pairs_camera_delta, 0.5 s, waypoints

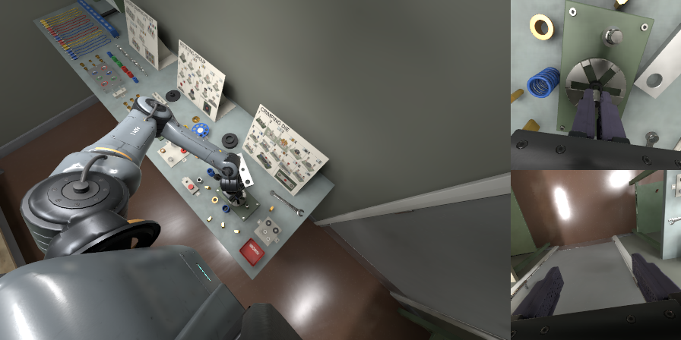R 495 371 200, 0 36 93, -71 -66 26, 94. L -99 124 859, -1 36 93, 71 -66 26, 10. Base. Head 45 69. Camera 931, 0 -36 -93

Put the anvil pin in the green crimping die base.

R: position x=+0 y=+0 z=+0 rotation rx=+0.1 ry=+0.0 rz=+0.0 | L: position x=+2 y=+4 z=+8 rotation rx=+0.0 ry=+0.5 rz=-0.2 grip=-10 | base forward=+0 left=+0 turn_left=+0.0 | head pan=-0.1 tilt=+0.0
